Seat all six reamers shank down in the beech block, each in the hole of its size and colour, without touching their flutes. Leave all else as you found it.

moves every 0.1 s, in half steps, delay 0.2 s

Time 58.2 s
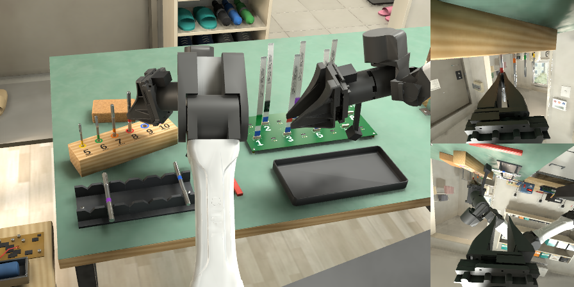C537 R536638454403519486517515403024 L457660483413530538463510408007

hold
L507534486
hold
hold
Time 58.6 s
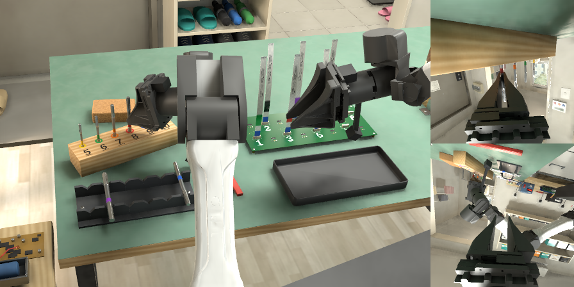C537 R536638454403519486517515403024 L457663483413531538464510407007

L505526488486504495490
L503520489486504495522
L504520491
hold
L501510498493502498500
hold
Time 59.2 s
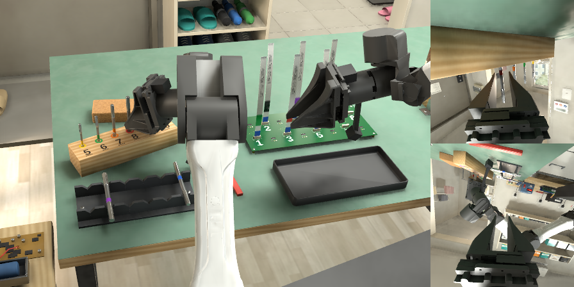C537 R536638454403519486517515403024 L457664482413533537463508407029

hold
L509496496498500499500
L518484489498500499495
L537474476495506497500
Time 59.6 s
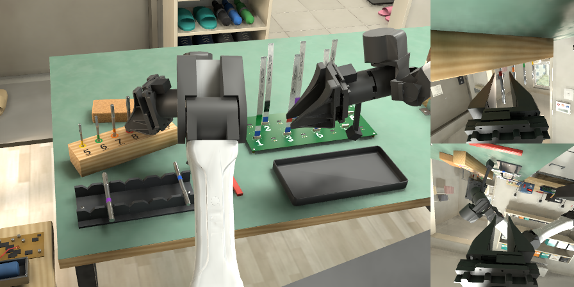C537 R536638454403519486517515403024 L457664482413534537463506407029

L554468459490514492500
L571476438477530483500
L582490417464548474500
L590510398451568463500
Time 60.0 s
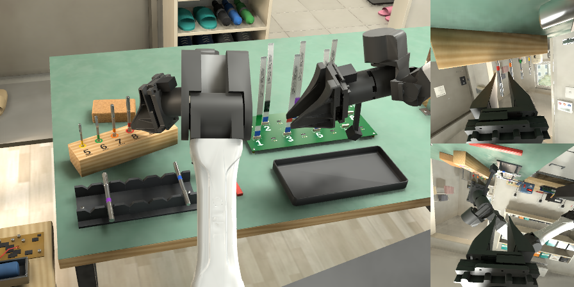C537 R536638454403519486517515403024 L462661478415536539460504409024

L598528384443586455500
L607540378441600449500
L613546376447606446500
L609548387455600447500
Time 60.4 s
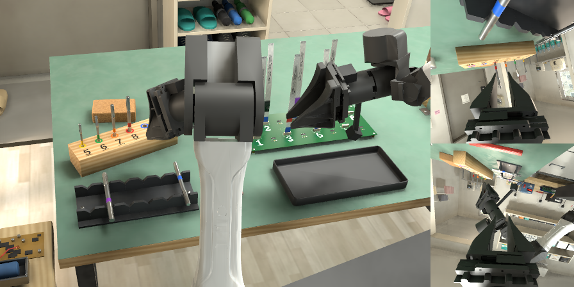C537 R537638454403519486517515403024 L472659464434555550437496422024

L600546406467590453500
L579538438480568464500
L557530465492548475500
hold
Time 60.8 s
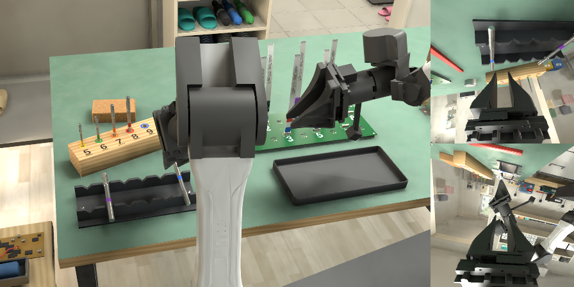C537 R536638454403519486517515403024 L484665447471578556411500455024

hold
hold
hold
L500500508
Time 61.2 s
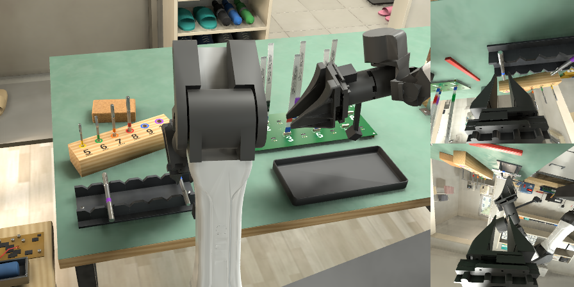C537 R536638454403519486517515403024 L490669443486582556405506468024

L498510507
L493520506
L493528506
L494528508
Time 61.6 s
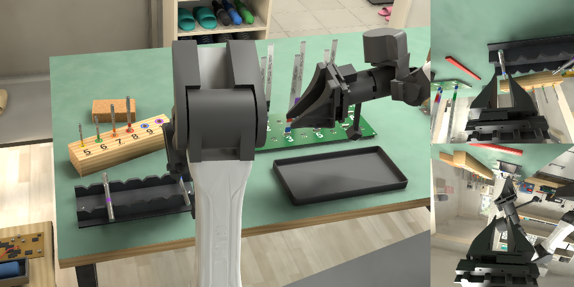C537 R537638454403519486517515403024 L489669444487581557405507469024

L496522509504504499500
hold
L498506509
hold
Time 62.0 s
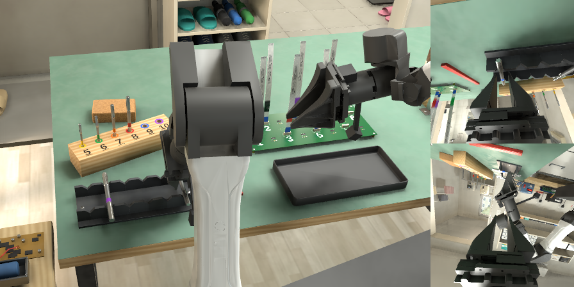C537 R536638454403519486517515403024 L489674444487581557405507469024

hold
L501502504502502500476
L501502504
hold
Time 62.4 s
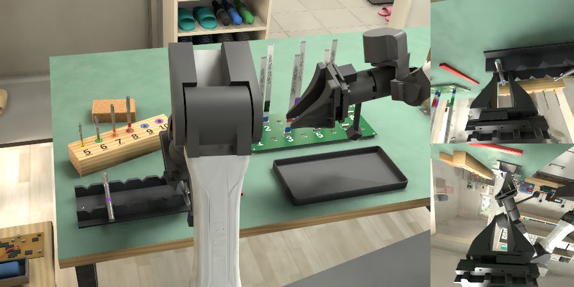C537 R537638454403519486517515403024 L488674444488581558405507469024

hold
R501500496500498500504 L499500502
R498500492500496500500 L498488500500504502500
R495500487500494500500 L501474498499508502500
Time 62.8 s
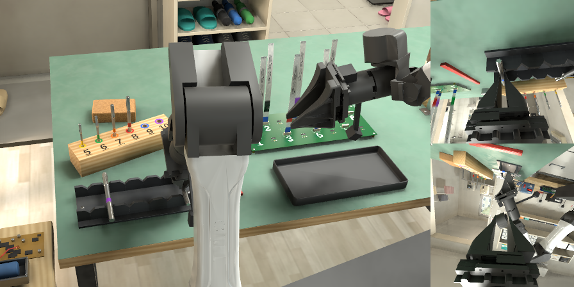C537 R536638454403519486517515403024 L489674445488581558405508470006

R489496482499490502500 L507454494497520505500
R483492473498486507500 L516438492493534506500
R477490467496482507500 L528430482490558509500
R474488457494478510500 L539430474486578512500
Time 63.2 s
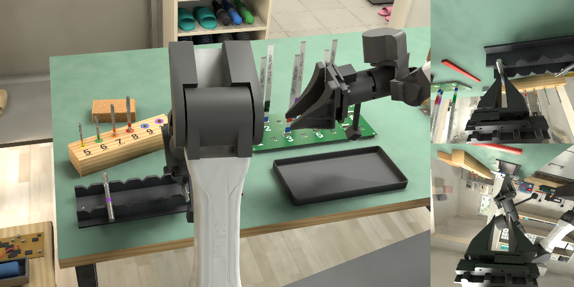C537 R536638452403518484519515403028 L489670445489580559404507473006

R472484456494478510500 L549432465485598514500
R473486457496478509500 L557436458487610516500
R474488463 L561436455494618516500
R474490472498488507500 L560436454500622515500
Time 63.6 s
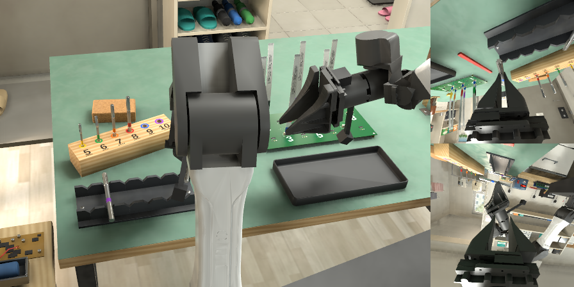C537 R532638447404515475527513405028 L493658445502581559400500503006

R475492482 L561434455507624513500
R475494490499498504500 L560432460515624511500
R476494496 L560434462520616507500
R479494499 L557440465522604505500
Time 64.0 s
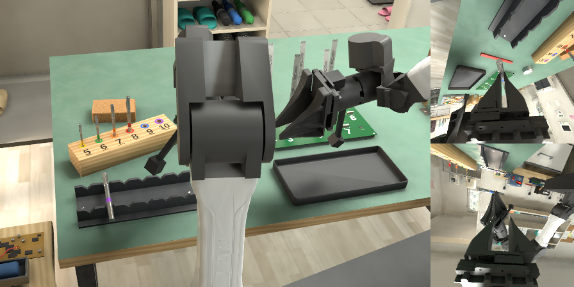C537 R529637443406513470532513406028 L500648440525581552415492553006

R484494502 L548452469521584501500
R488494501 L537466474516562500500
L526478481510542498500
hold
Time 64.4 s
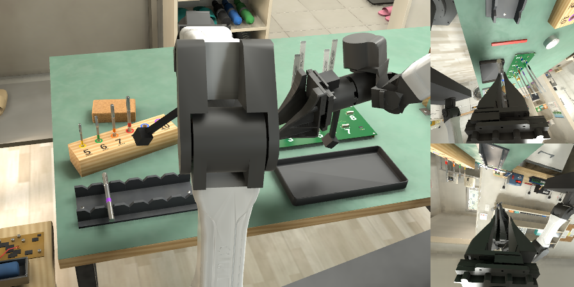C537 R526637442406513469532513406028 L506639437544578545447482583006

hold
hold
R493496504
R488498501
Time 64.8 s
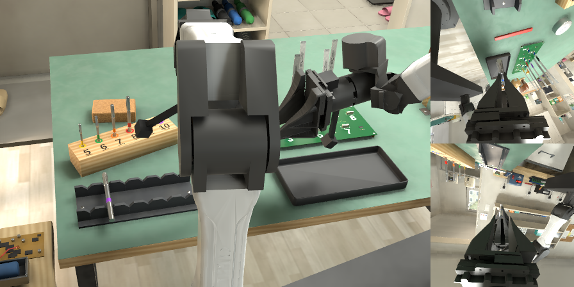C537 R526637442406513469532513406028 L508638435550577541458480589006

R479498497500500500500
R470500495500500498500
R465502492499500496500
R465506492497500495500
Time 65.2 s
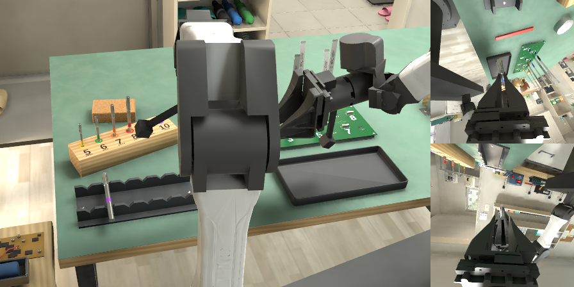C537 R524636441406512469533513406028 L508638435550577540459480589006

R471512493
R481512497
R487510499
hold
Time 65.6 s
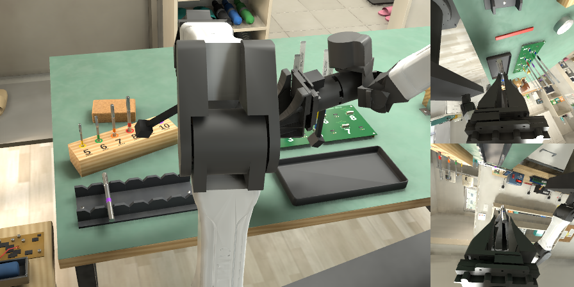C537 R519636440406512467534513407028 L508638435550577540459480589006

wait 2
R502504500
R503504497
R506502492
R508502492
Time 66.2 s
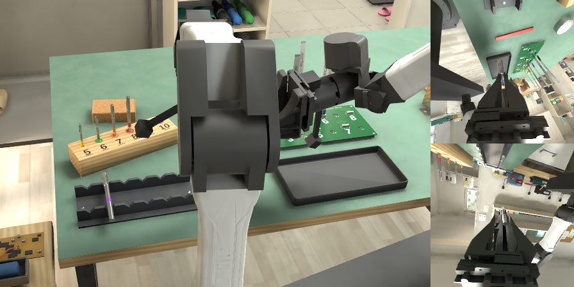C537 R518636440406513468534513407028 L508638435550577540459480589006

R508500492
R505498495
R503500497
hold
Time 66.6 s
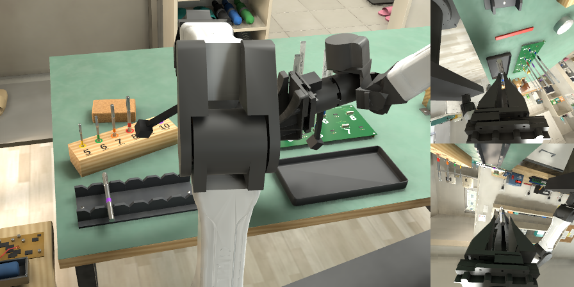C537 R519636439406513468534513407028 L508638435550577540459480589006

hold
R502502500498502499471
hold
hold
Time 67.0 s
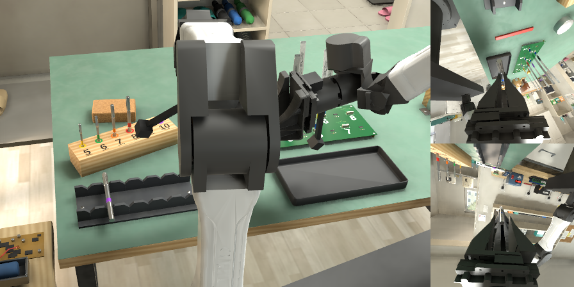C537 R519636438406513468534513407028 L508638435550577540459480589006

hold
R502500500 L504496501504502499521
hold
hold
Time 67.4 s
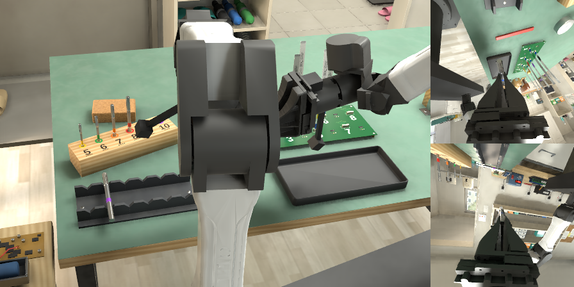C537 R519636438406513468534512407008 L508638435550577540459481589006

hold
L501494504
L502486501501502498500
L504476499500498498496
L503468497488486493500
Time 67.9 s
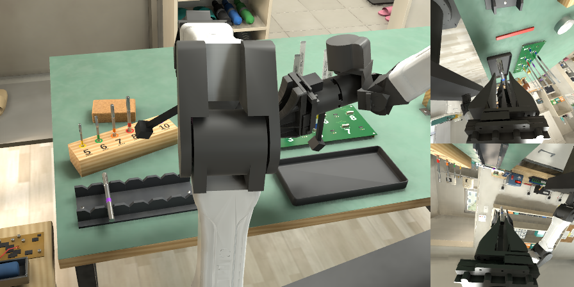C537 R519637438406513468534512407008 L508638434550577540459481589027

L503470489474468488500
L500476485453438477500
L499486480434412467500
L499494480422388460500
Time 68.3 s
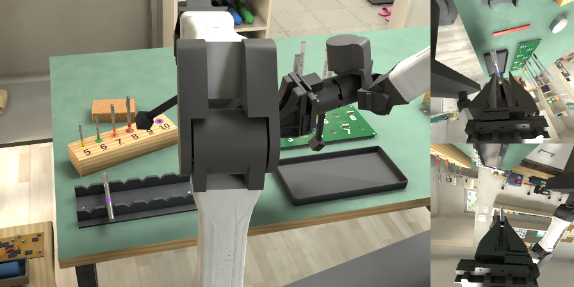C537 R519637438406513468534512407008 L509633436550576541454483587027

L505500478412372455500
L507504480409360451500
L510504481409352451500
L511500485411348451500
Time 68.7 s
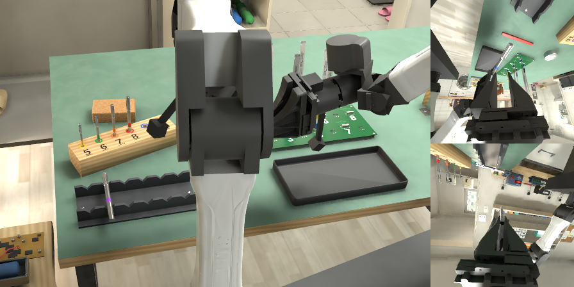C537 R519637438406513468534512407008 L508631436545580539420517558023

L512498489411344453500
L511496493416342455500
L512496497417340457500
L510496499421338458500
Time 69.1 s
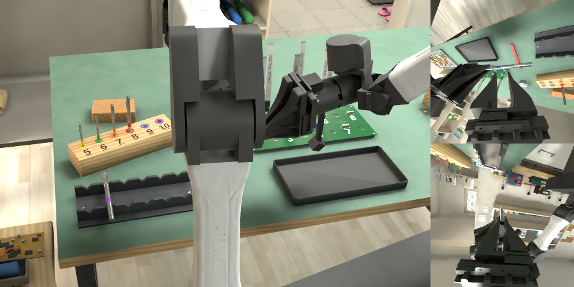C537 R519637438406513468534512407008 L509631435539585535412546486023

L507496502424336462500
L507496504429336465500
L504494507434338467500
L501500510441348472500
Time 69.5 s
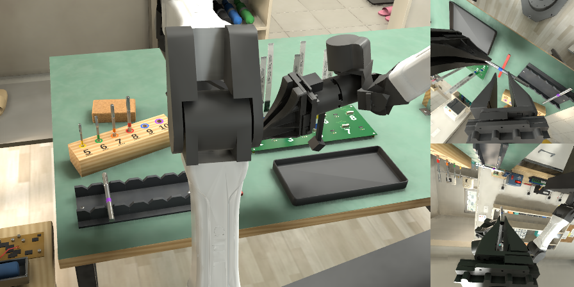C537 R519637438406513468534512407008 L511631434533590529456542421023

L495508514450366476500
L491512515463394483500
L489512513475424490500
L489508513486450495500
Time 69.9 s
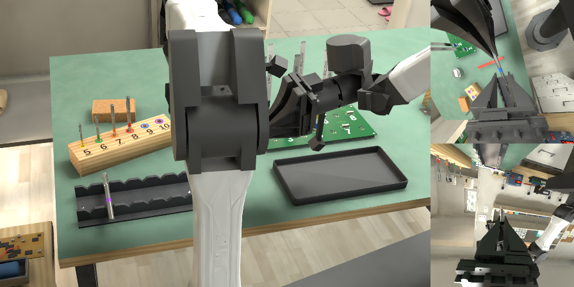C537 R519637438406513468534512407008 L512631435528593524520519404023

hold
hold
hold
L496506507
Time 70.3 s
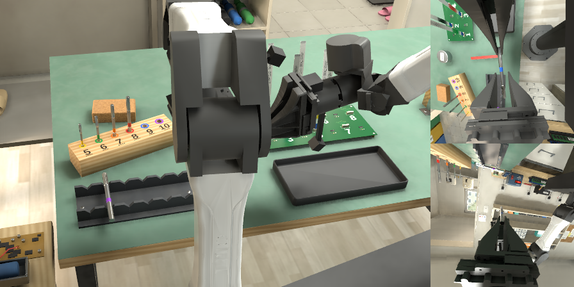C537 R519637438406513468534512407008 L511632436526594522544510410023

L496514507
L494524510
L495532512
L495534512
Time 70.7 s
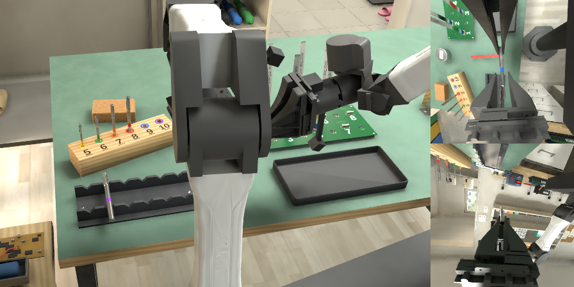C537 R519637438406513468534512407008 L511633436525594523545509411023

L495530514
hold
hold
hold
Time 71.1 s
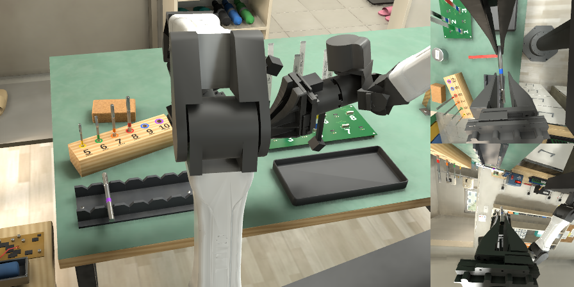C537 R519637438406513468534512407008 L511638436525594522545509411023

hold
L497504503500498502476
L497504503
hold
